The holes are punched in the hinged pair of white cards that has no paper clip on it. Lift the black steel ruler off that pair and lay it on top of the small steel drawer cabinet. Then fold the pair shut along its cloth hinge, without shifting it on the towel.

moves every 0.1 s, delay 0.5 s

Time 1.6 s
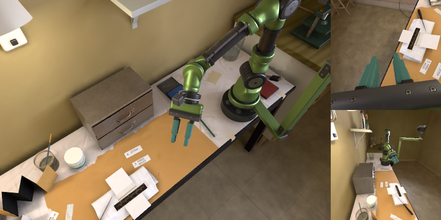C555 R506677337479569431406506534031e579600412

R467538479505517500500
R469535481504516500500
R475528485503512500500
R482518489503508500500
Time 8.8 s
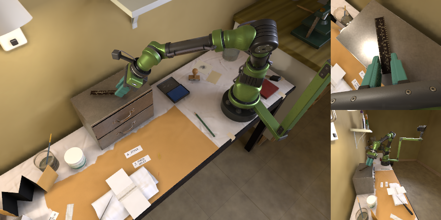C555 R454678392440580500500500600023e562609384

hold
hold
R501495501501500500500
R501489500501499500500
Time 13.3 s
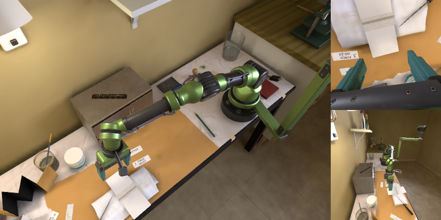C555 R452713331489599490424485437086e527645371

hold
R499505500499500499500
R498512500497500498500
R498517500497500498500
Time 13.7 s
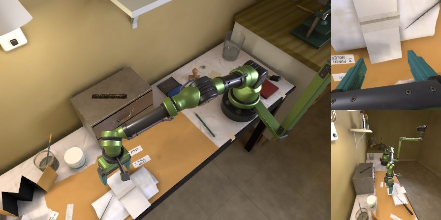C555 R451720330490599491426486434086e526649370

R499517498
R499515497
R499513498
R499508499
R500503500
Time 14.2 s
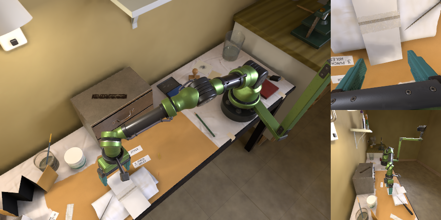C555 R451723330491599489426486434086e524650370

R500501500500500499497
R500501500500500500496
hold
hold
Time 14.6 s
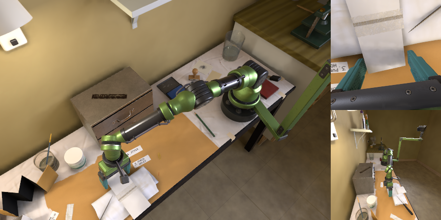C555 R450729329492599488426486434086e523654370

R500501500500500500497
hold
R500501500500500500497
hold
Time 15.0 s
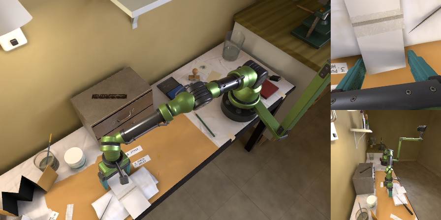C555 R450730329493599488426486434086e523655370

R499500500499500500497
hold
R500500499500500501497
R500499499501500502500
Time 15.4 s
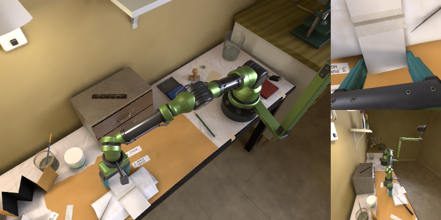C555 R451730329492599488426486434079e523655370

R499497500503500503500
R499495500506500505496
R500492500509500508508
R501490500512500510500
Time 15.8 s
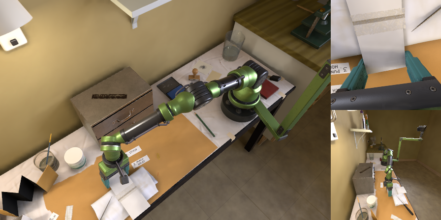C555 R450730329493599488426486434074e522655370

R501489500513500511500
R501489499513500511500
R501489498513500512500
R502490498514500512500
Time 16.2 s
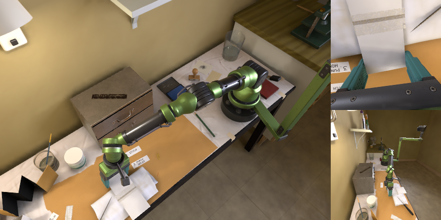C555 R450729329488599492426486434074e524654368

R502490498514500512500
R503490497513500511500
R503491496513500511500
R504491495514500512500
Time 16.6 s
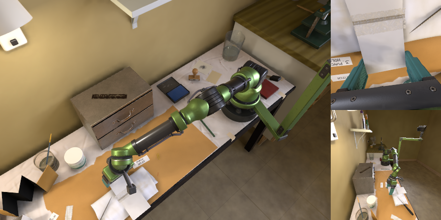C555 R451724329473596510429487431074e532652361

R504491495514500512500
R505491495513500512500
R505492495513500511500
R505493494512500510500
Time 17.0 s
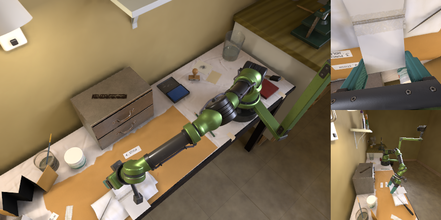C555 R452719328457586528431489429074e540654354

R504495495511500509500
R503497496508500507500
R502498498505500504520
hold
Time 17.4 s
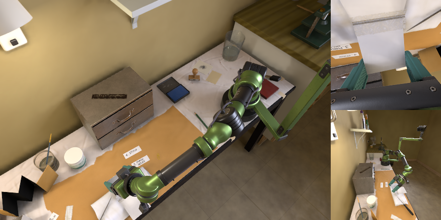C555 R453715326444570544432491427074e546661348

hold
R500501500
hold
hold
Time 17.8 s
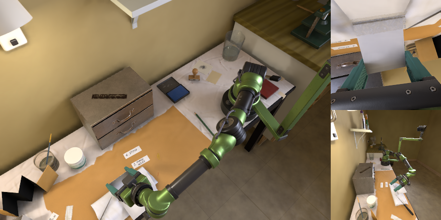C555 R455713324435554554433494426074e548668345

hold
hold
R501493500501502501500
R503488500501504501500
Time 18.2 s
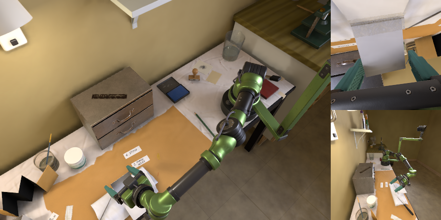C555 R455713324435553554433495426094e548669345

R503487500497506501500
R502488501492508500500
R502490501488510499500
R501493501486510498500
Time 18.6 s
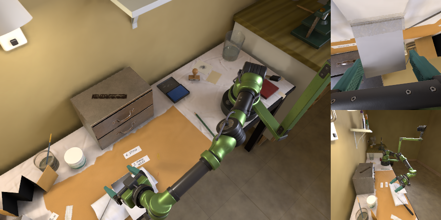C555 R455712324435553555433495426094e548669345

R501495501485510498500
R501496501485510498500
R501497501485510498500
R500497500484510498500
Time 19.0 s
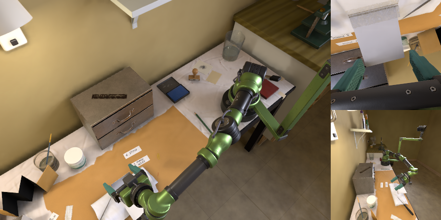C555 R457707324440556557426489433094e545670347

R501498501485510498500
R501498500485510498500
R501499500485510498500
R501500501485511498500
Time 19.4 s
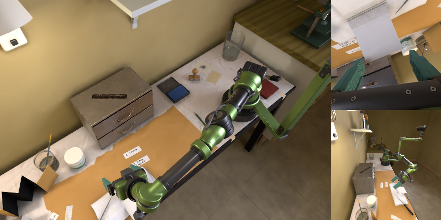C555 R457705324450570552417478449094e539667351

R501500501485510498500
R501500501485510498500
R502500500485510498500
R501500500485510498500
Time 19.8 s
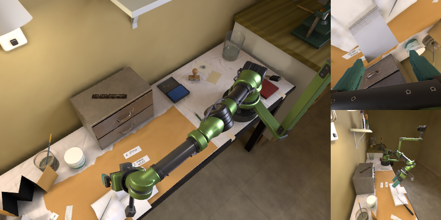C555 R457704324459582541410471468094e538661353

R501500500485510498500
R501501500485510498500
R502501500485510499500
R502501500485510499500
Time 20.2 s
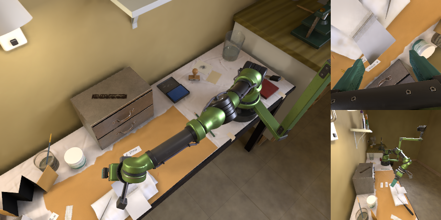C555 R458704325467590527406469489094e539653355

R502501500485510498500
R501502500485510498500
R501502500485510498500
R502502500485510498500
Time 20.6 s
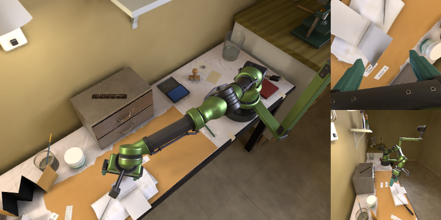C555 R458704325473596511405471510094e540645358

R502502500485510498500
R501502500485510498500
R502502500485510498500
R502502500485510498500
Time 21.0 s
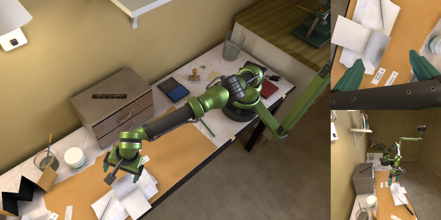C555 R459705325475597493407478530094e542637361

R502502499485510498500
R502502500485510498500
R502502500485510498500e501491510
R502502499485510498500
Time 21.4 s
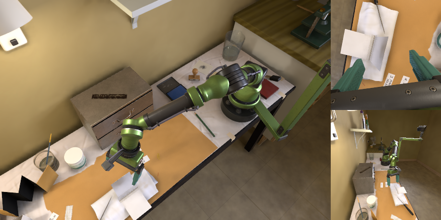C555 R460706325475594476413489548094e543631366

R502502499485510498500
R502502499485510498460
R502502499485510498460
R502503499485510498460
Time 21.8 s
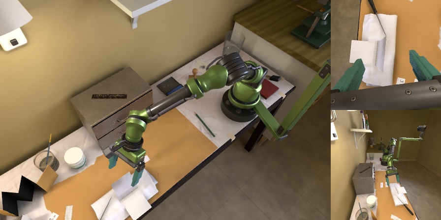C555 R461707324473587459421504561094e543626371

R502502499486509499500
R502501499488508499460
R501501500491506499460
R500501500494504499460
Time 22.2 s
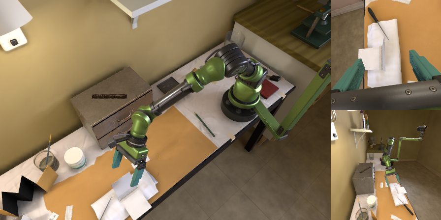C555 R461708324468577445431521569094e543623376

R500500500497502499463
hold
hold
hold
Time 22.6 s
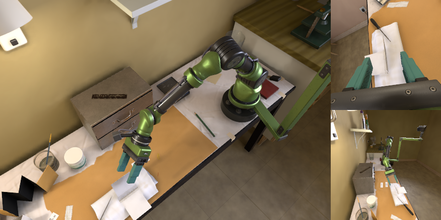C555 R462709324461566436441535572054e540621382

hold
hold
hold
R500500500500500500497
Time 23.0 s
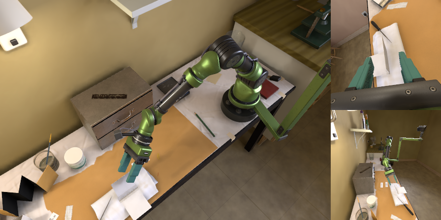C555 R462709324460564434443539572053e540621382

hold
R500500500500500500497
hold
R500500500500500500497
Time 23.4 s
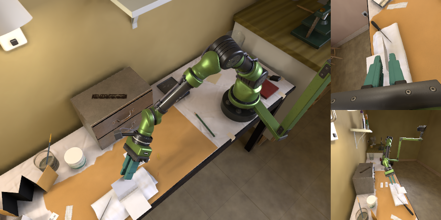C555 R462709324460564434443539572017e540621382

hold
R500500500500500500497
hold
hold
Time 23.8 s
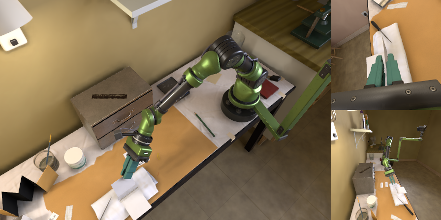C555 R462709324460564434443539572011e540621382

R500500499502500502500
R501499498504500503500
R503498496507500505500
R504498494509499508500
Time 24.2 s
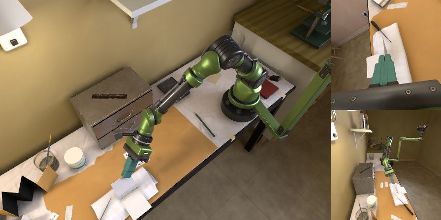C555 R462709324460564434443539572000e540621382

R506498492512499510500
R506498492514499511500
R506498491514499511500
R507500491514499511500
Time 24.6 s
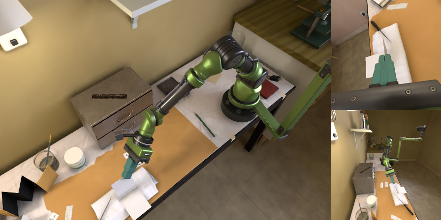C555 R463709323459565437442534574000e541620382

R507501491514499512500
R506502492513499512500
R506503492513499512500
R507504492514499512500
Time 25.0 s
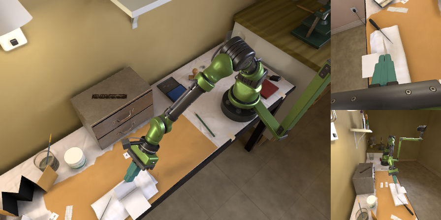C555 R465708320450569448437512577000e546619379

R507504492514499512500e523512476
R506505492513500511500e521514478
R507506492513500511500e516514481
R507507492514500512500e509512486
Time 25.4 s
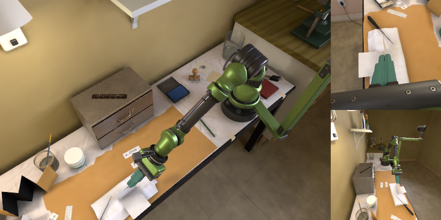C555 R468708316439569461436486576000e554619372

R507507492514500512500e504512489
R506508493513500512500e502512489
R506509493513500511500e501514489
R506508493513500511500e500515489
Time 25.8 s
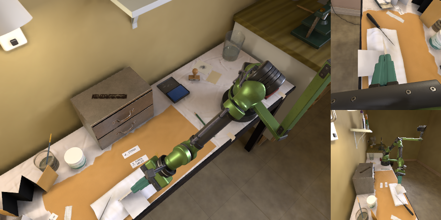C555 R471709312428564474440460569000e564625361

R506507494512500510500e498514490
R505505495511500509500e497512492
R503503496508500507500e496509495
R502502498504500504514e497506497
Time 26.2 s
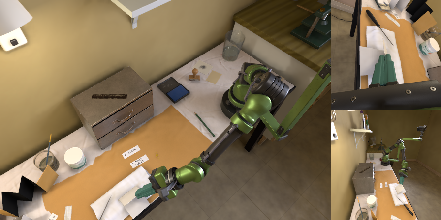C555 R474712309417554486449437559000e567630356

R501501499502500502500e498502499
hold
hold
hold
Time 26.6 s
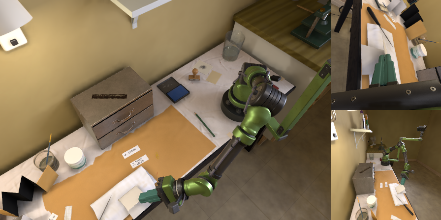C555 R476714307410543494459421546000e567635351

hold
hold
R504498501
R509495501e501492505
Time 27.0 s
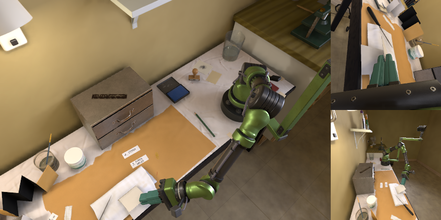C555 R476715306409541495462419544011e566637351

R511489503e498486510
R507484506499500499500e494482515
R498484507497500497500e489482517
R488487505494500495500e486486516
R484495500491500492500e485491513
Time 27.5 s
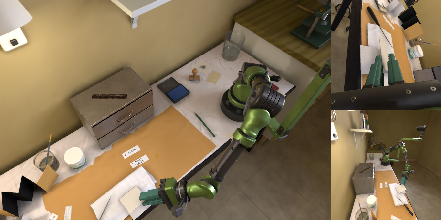C555 R478714306409541495462419544014e566637351

R484503496489500490500
R485508495487500489500
R486512496487500489500
R487518499487500489500
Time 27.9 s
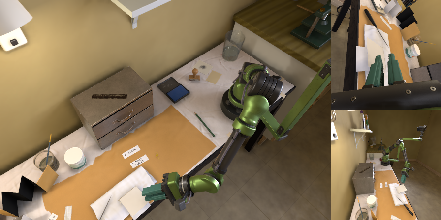C555 R479708309410543494459421547014e564630356

R489523502488500489500
R490522505489500490500
R490519507491500492500
R492516507494500495500
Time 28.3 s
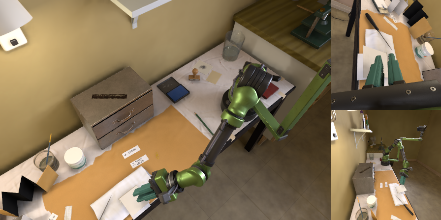C555 R472710307417554486449437559014e557627361

R494513506496500497500
R496509504498500498500
R497506503
R499503501
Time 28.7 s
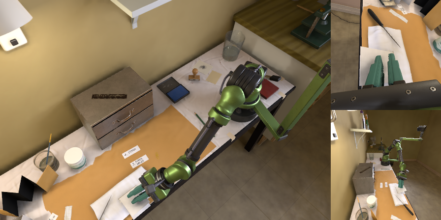C555 R467718308426562476441456568014e551629363

hold
hold
hold
R500495500
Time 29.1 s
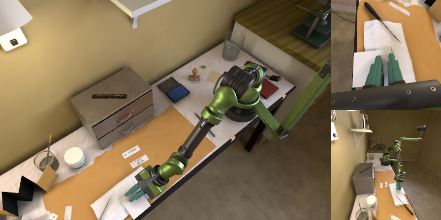C555 R465723311429564473439463570014e547631363

R501489501500500500540
R504478504500499500540
R507468507500499500540
R510461509500500500540
R512462510500500500540
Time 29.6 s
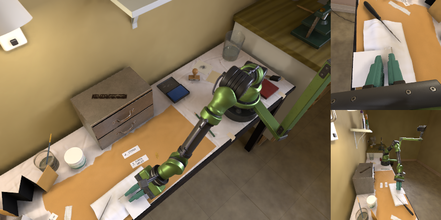C555 R465724311429564473439463570014e546631363

R509470508500500500540
R505481505500500500533
R502492502
hold
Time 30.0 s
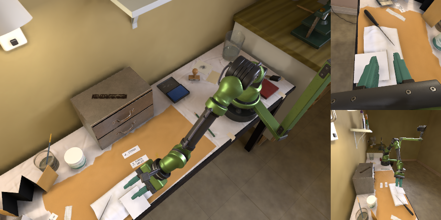C555 R467713313429564472439463570040e550625367

hold
hold
R500500500
hold
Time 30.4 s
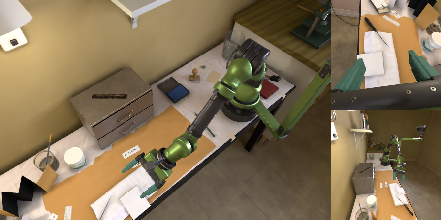C555 R470702316429564472439463570094e555617374

hold
hold
hold
hold
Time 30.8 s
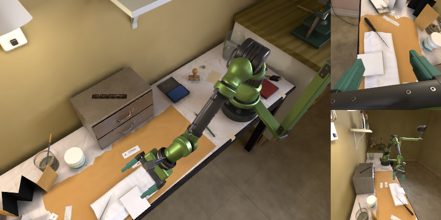C555 R470702316429564472439463570094e555617375

hold
hold
hold
hold
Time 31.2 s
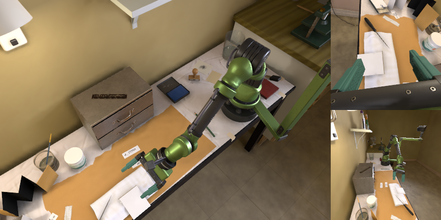C555 R470702316429564472439463570094e555617375

done
